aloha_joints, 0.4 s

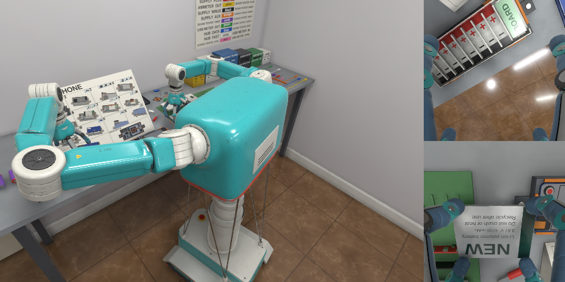R joints 83 37 -62 116 89 -99 62, 370 -78 84, 0 0 -100, 85 53 0, 80, tips 0 -46 123, 48 0 123, 0 48 123, -47 0 123. L joints 70 89 -51 108 -78 97 -53, 423 412 155, 0 0 -100, 0 -100 0, 126, tips 0 73 123, 73 0 123, 0 -73 123, -73 0 123. Torso joints 325. Base. Camera -316 674 729, 42 -67 -62, -82 -57 6
[1.228, 1.560, -0.890, 1.885, -1.359, 1.697, -0.917, 1.00, 0.000, 0.073, 0.123, 0.073, 0.000, 0.123, 0.000, -0.073, 0.123, -0.073, 0.000, 0.123, 1.440, 0.649, -1.075, 2.017, 1.548, -1.734, 1.080, 0.64, 0.000, -0.046, 0.123, 0.048, 0.000, 0.123, 0.000, 0.048, 0.123, -0.047, 0.000, 0.123, 0.325, 0.000, 0.000, 0.000]

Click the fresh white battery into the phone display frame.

[1.229, 1.560, -0.890, 1.885, -1.359, 1.698, -0.917, 1.00, 0.000, 0.073, 0.123, 0.073, 0.000, 0.123, 0.000, -0.073, 0.123, -0.073, 0.000, 0.123, 1.547, 0.354, -1.129, 1.710, 1.494, -1.716, 1.091, 0.52, 0.000, -0.036, 0.122, 0.030, 0.000, 0.121, 0.000, 0.029, 0.121, -0.030, 0.000, 0.121, 0.325, 0.000, 0.000, 0.000]
